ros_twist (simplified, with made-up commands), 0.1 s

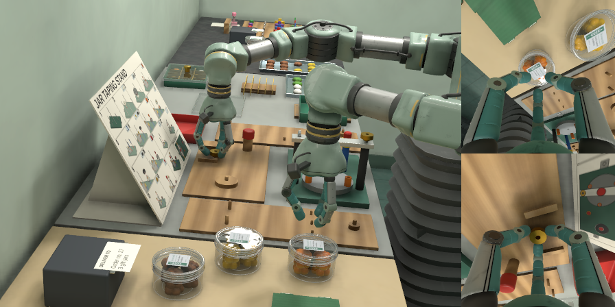R 658 -200 806, 0 0 -100, 63 -78 0, 29, tips 0 -23 146, 19 11 147, -19 11 147. L 471 330 903, 0 0 -100, 99 -11 0, 28, tips 0 22 147, 19 -11 146, -19 -11 146. Base. Camera 651 1430 1462, -2 -93 -38, -100 0 6

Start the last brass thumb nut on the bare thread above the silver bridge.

right_twist: {linear: {x: -0.013, y: 0.013, z: 0.042}, angular: {x: 0.00, y: 0.01, z: 0.09}}
right_gripper: {position: 0.011}
right_thumb: {thumb_x: 0.000, thumb_y: 0.015, thumb_z: -0.004}
right_index: {index_x: 0.010, index_y: 0.004, index_z: 0.001}
right_middle: {middle_x: 0.012, middle_y: -0.005, middle_z: 0.000}
left_twist: {linear: {x: 0.000, y: 0.000, z: 0.000}, angular: {x: 0.00, y: 0.00, z: 0.00}}
left_gripper: {position: 0.028}
left_thumb: {thumb_x: 0.000, thumb_y: 0.000, thumb_z: 0.000}
left_index: {index_x: 0.000, index_y: 0.000, index_z: 0.000}
left_middle: {middle_x: 0.000, middle_y: 0.000, middle_z: 0.000}
cmd_vel: {linear: {x: 0.000, y: 0.000}, angular: {z: 0.00}}
